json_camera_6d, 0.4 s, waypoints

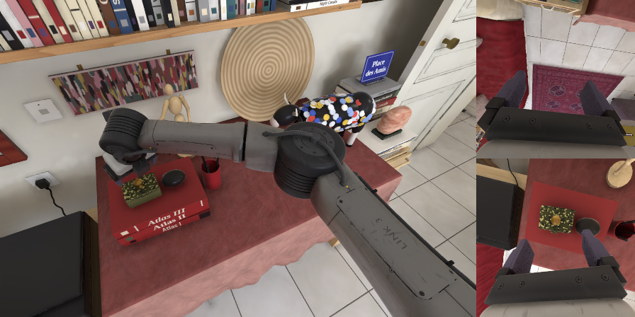R -264 22 560, -33 39 86, 66 -56 50, 84. L -425 307 197, 0 67 74, 92 -29 27, 94. Head -23 48. Camera 697, 0 -68 -74
{"right": {"position": [-0.264, 0.022, 0.560], "rotation": [-0.673, -0.736, 0.072, 0.663, -0.556, 0.502], "gripper": 0.084}, "left": {"position": [-0.425, 0.307, 0.197], "rotation": [-0.395, -0.678, 0.620, 0.919, -0.292, 0.266], "gripper": 0.094}, "head": [-0.406, 0.830]}

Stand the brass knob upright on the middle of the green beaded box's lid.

{"right": {"position": [-0.261, 0.018, 0.551], "rotation": [-0.673, -0.735, 0.076, 0.663, -0.554, 0.503], "gripper": 0.094}, "left": {"position": [-0.425, 0.308, 0.197], "rotation": [-0.396, -0.677, 0.620, 0.918, -0.292, 0.267], "gripper": 0.094}, "head": [-0.406, 0.830]}
